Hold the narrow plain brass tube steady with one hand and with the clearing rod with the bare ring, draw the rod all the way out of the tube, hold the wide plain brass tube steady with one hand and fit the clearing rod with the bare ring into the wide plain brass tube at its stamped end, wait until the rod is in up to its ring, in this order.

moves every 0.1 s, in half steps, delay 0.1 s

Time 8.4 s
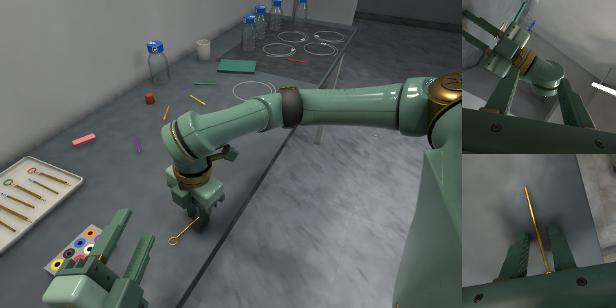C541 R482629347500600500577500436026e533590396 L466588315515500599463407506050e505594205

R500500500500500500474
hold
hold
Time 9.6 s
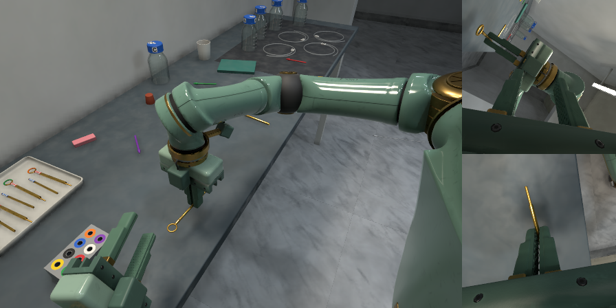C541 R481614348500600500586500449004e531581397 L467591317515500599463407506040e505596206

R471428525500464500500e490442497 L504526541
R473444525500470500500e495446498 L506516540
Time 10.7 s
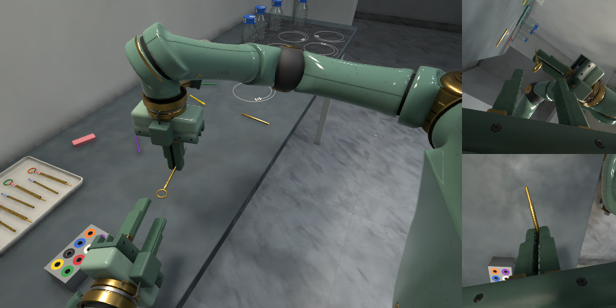C541 R473598354500600500597500477004e528566395 L468597328515500599463407506040e503599215

L504500524504500530500
L505500526506498534500
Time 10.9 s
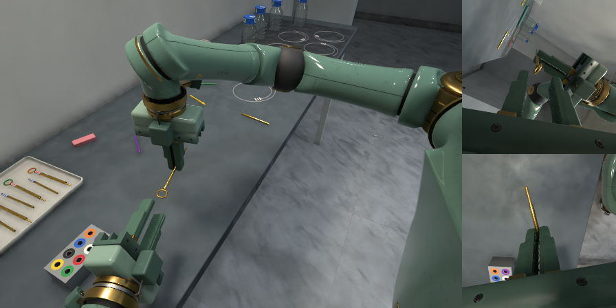C541 R473598354500600500597500477004e528566395 L468597330516500599470405505028e503600217

L507500525506498534500
L507500525504500530500
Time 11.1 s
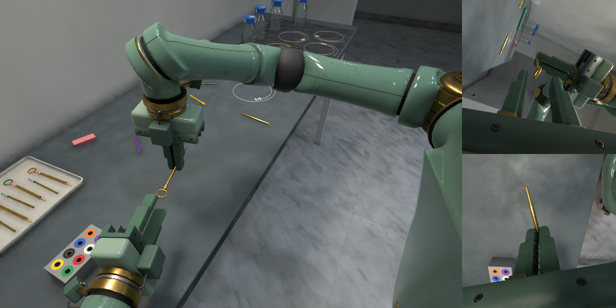C541 R473598354500600500597500477004e528566395 L468597333515500599483402503028e503601219

L506500523504500522500
L505500520502500512500
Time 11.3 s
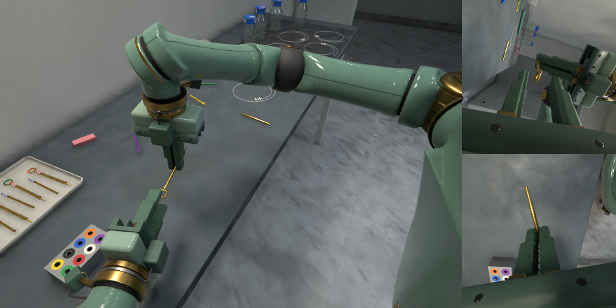C541 R473598354500600500597500477004e528566395 L469597335515500599494400501028e503602222

L501500510
L501498504
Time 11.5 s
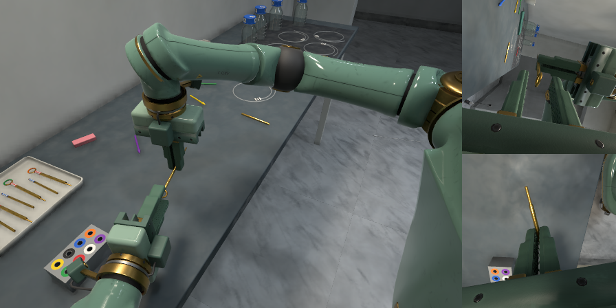C541 R473598354500600500597500477004e528566395 L470597338515500599499400500028e502603223

hold
hold
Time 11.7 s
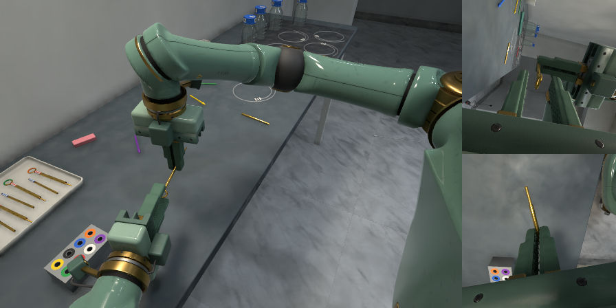C541 R473598354500600500597500477004e528566395 L470597338515500599500400500028e502603224

hold
L502500499501500502472
hold
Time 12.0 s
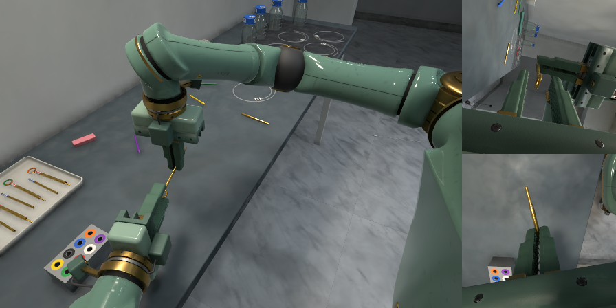C541 R473598354500600500597500477004e528566395 L470597338515500599500400500028e502603224

hold
hold
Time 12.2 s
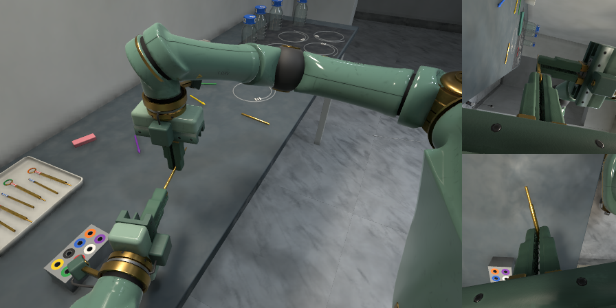C541 R473598354500600500597500477004e528566395 L470598338515500599500400500003e502603224

hold
hold
L499498490497500499500
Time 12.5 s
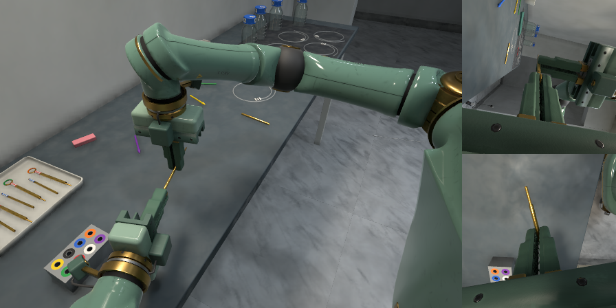C541 R473598354500600500597500477004e528566395 L470598338515500599500400500003e502603224

L497498480
L494498464
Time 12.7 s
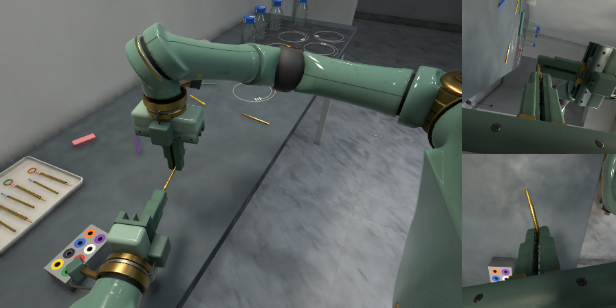C541 R473598354500600500597500477004e528566395 L469597337515501599500400501003e502602223

L490498448
L489498434
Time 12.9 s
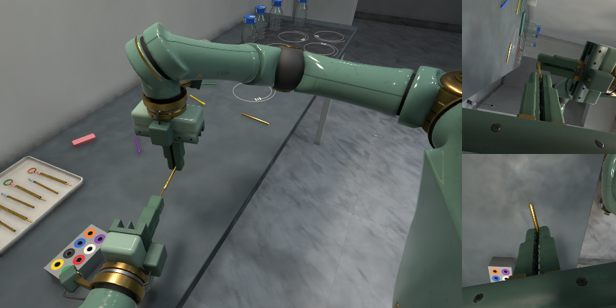C541 R473598354500600500597500477004e528566395 L468598332515501599500400501003e503602220

L487498426
L485498421
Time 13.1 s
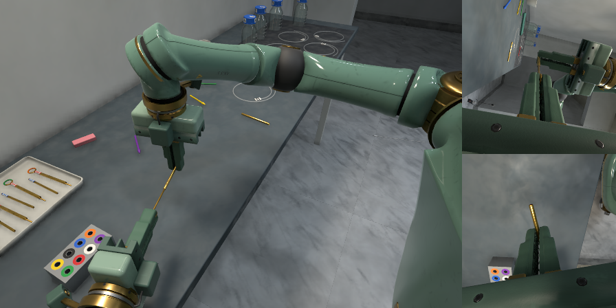C541 R473598354500600500597500477004e528566395 L467598325515501599500400501003e504602216

L485498422500500500500
L488498430
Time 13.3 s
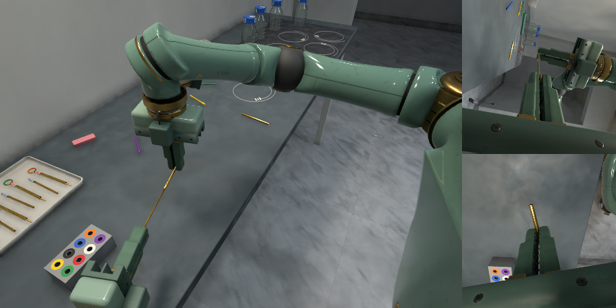C541 R473598354500600500597500477004e528566395 L465598316515501599500400501003e506601210

L490498442
L492498460
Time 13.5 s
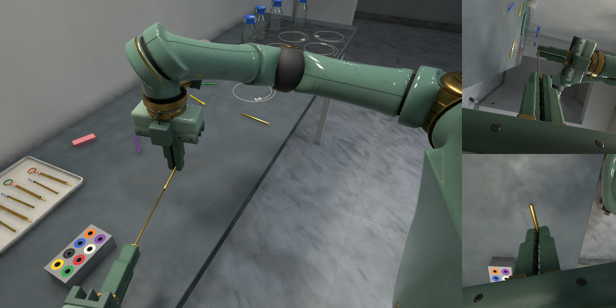C541 R473598354500600500597500477004e528566395 L463597309514501599500400501003e508600205

L496498476
L499498490
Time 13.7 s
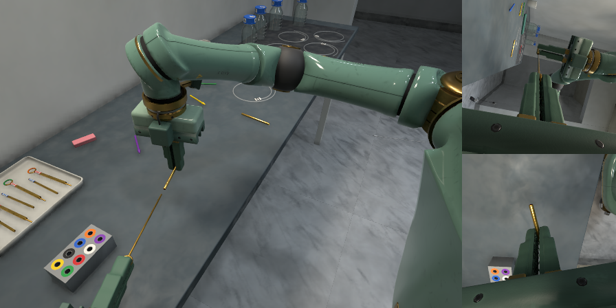C541 R473598354500600500597500477004e528566395 L462597305515501599500400501003e509599203

L501498496
hold
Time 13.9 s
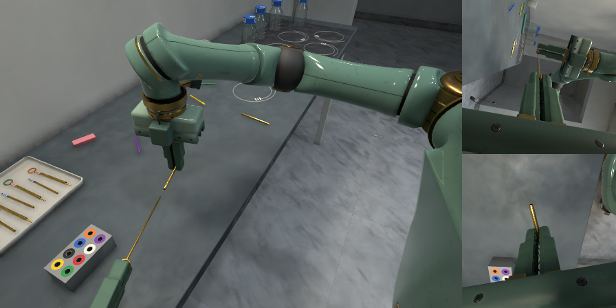C541 R473598354500600500597500477004e528566395 L462597304515501599500400501003e509599202

hold
R511506507
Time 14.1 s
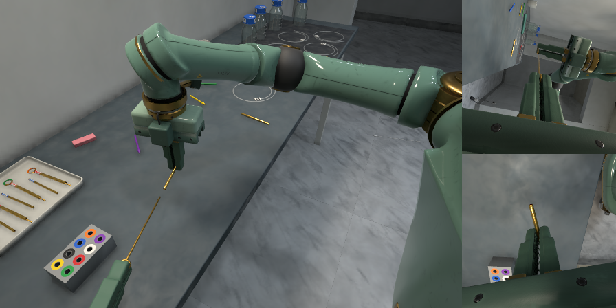C541 R473598354500600500597500477004e528566395 L462597304515501599500400501003e509599202

R519516512500506500500
R527530497500520500500
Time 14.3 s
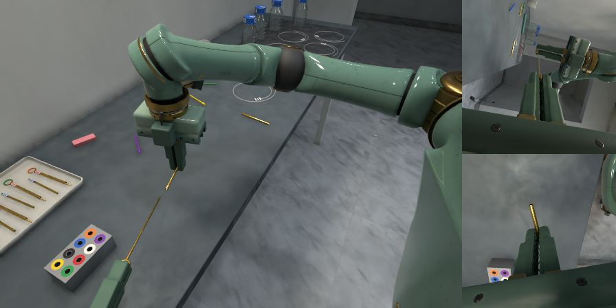C541 R474599355500600500597500477004e529566396 L462597304515501599500400501003e509599202

R530542472499532498500
R531558461499542498500
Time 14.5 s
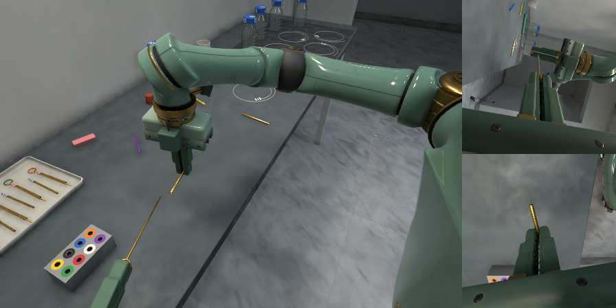C541 R477603354500600500595500468004e530568398 L462597305515501599500400501003e509599202

R527570463500548500500
R518568474500542500500
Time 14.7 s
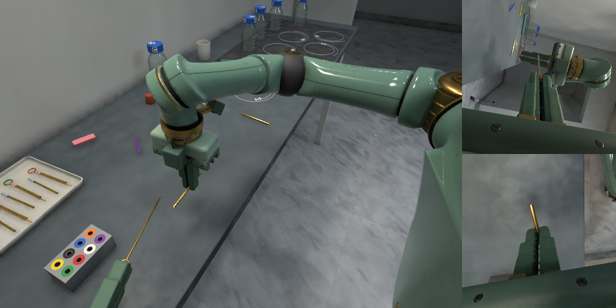C541 R480609350500600500588500453004e531570399 L462597304515501599500400501003e509599202

R511558483500532500500
R506556494500516500500e506544498
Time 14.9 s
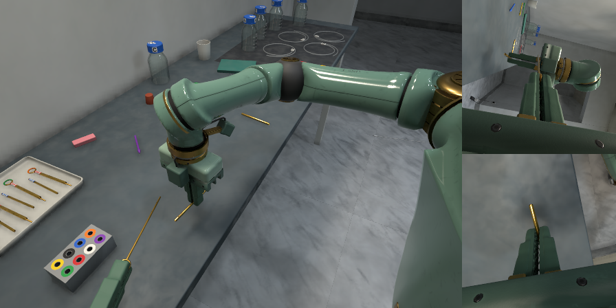C541 R482617347501600501580500440004e531574398 L462597304515501599500400501003e509599202

R504554499
R502544499
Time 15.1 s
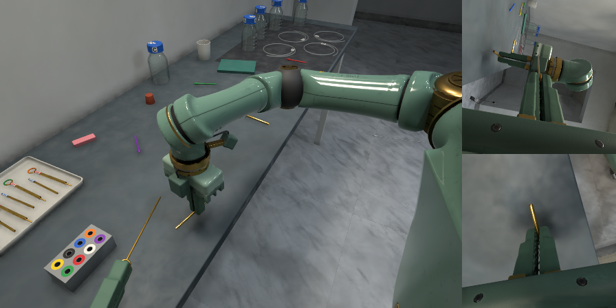C541 R482623347501600500577500437004e531578398 L462597304515501599500400501003e509599202

R502528499
R502514499
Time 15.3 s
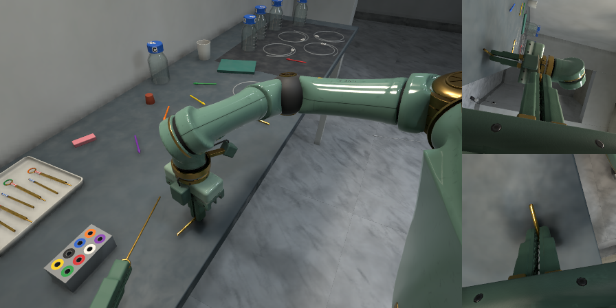C541 R482627347501600500577500437004e532582398 L462597304515501599500400501003e509599202

R500504500500502500515
R500500500500502500512
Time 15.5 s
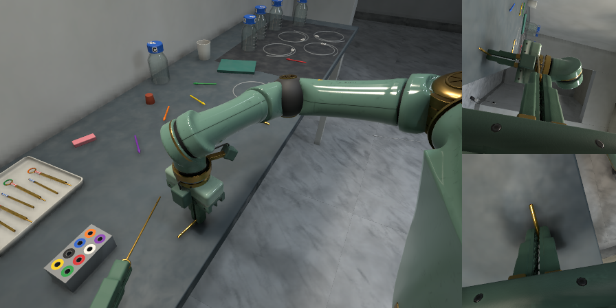C541 R482629347501600500577500437006e532583398 L462597304515501599500400501003e509599202

hold
hold
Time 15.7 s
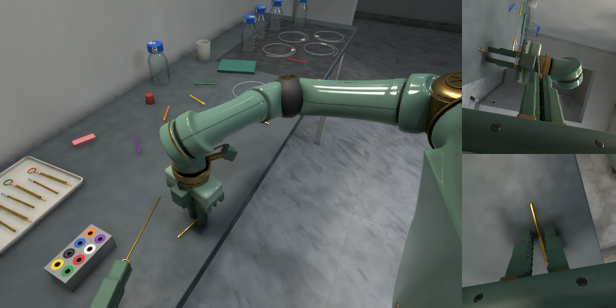C541 R482629347501600500577500436016e532583397 L462597304515501599500400501003e509599202

hold
hold
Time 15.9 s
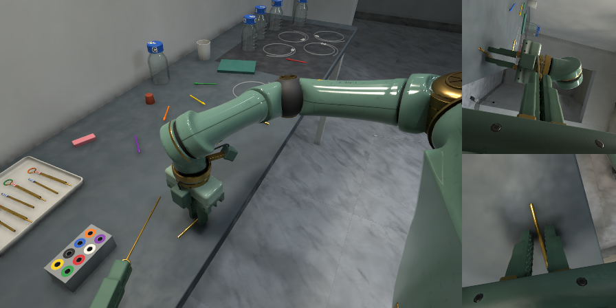C541 R482629347501600500577500436016e532583397 L462597304515501599500400501003e509599202

R502478499500498500540
R503458501500496500540
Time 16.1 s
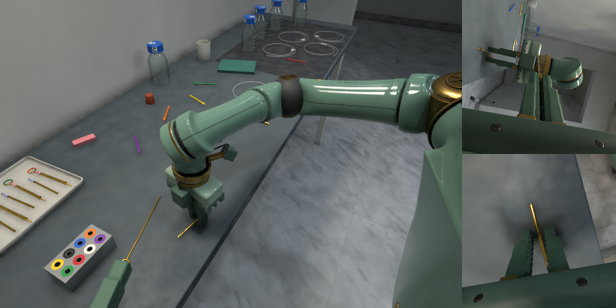C541 R482628347501600500577500436016e532583397 L462597304515501599500400501003e509599202

R503442508500488500540
R506436517500476500500
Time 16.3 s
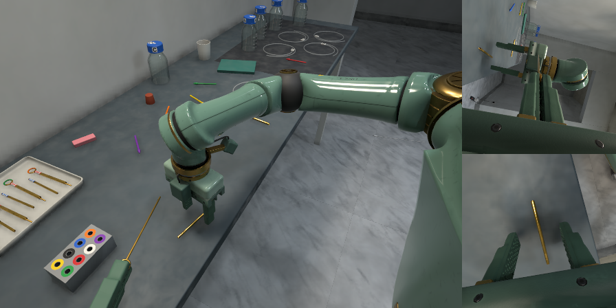C541 R482623347501600501578500438058e532580398 L462597304515501599500400501003e509599202

R517440547500464500500
R528452579500456500500e542488557
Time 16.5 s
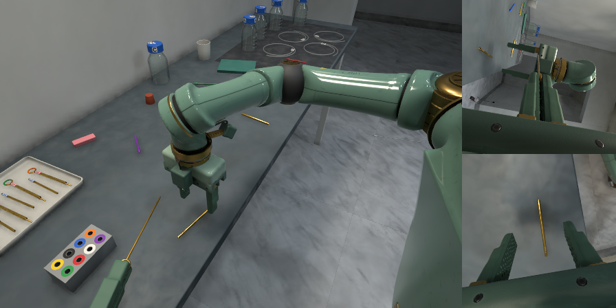C541 R483616349500600500585500447060e532576400 L462597304515501599500400501003e509599202

R537474604499452498500e558508568
R539494611499450498500
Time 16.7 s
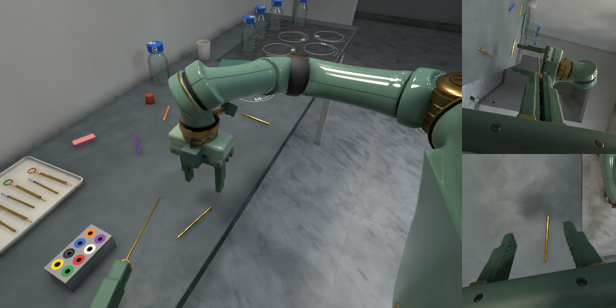C541 R487611359500600500593500462060e536574406 L462597304515501599500400501003e509599202

R539502616499448498500
R540502618502448499500
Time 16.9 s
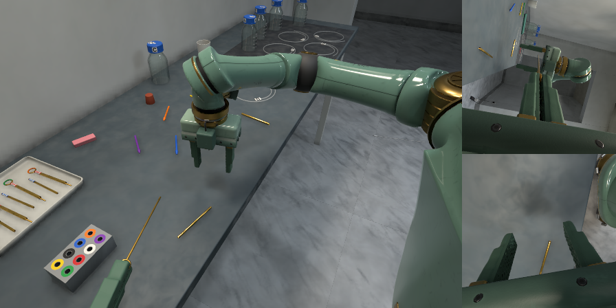C541 R491611371500600500598500480060e543576413 L462597304515501599499400501003e509599202

R541502617502450499500
R541502617501450497500
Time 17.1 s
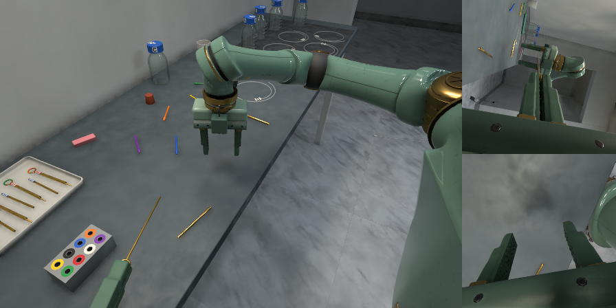C541 R495611384499600500600501499060e551578419 L462597304515501599500400501003e509599202

R540502618501450497500
R539502616499450498500
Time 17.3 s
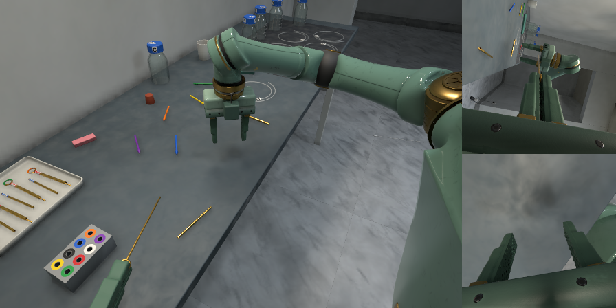C541 R499612397500600500598500518060e560579424 L462597304515501599500400501003e509599202

R541502615500450500500e569496528
R541500615502450499500e564492524
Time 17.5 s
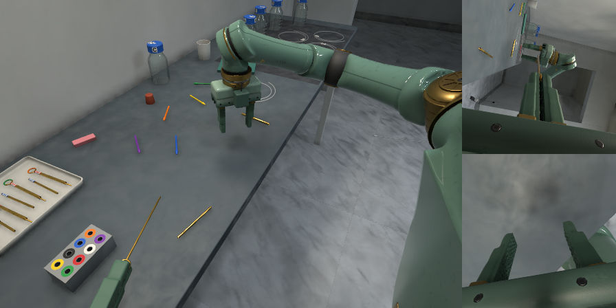C541 R503612409500600499593500537060e567580428 L462597304515501599500400501003e509599202

R538500612502450499500e553498517
R536504606500452500500
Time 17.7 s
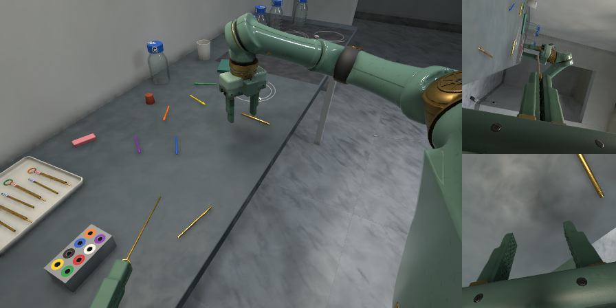C541 R508612422500600499585500553060e575579430 L462597304515501599500400501003e509599202

R532514595500456500500
R527526577502462499500
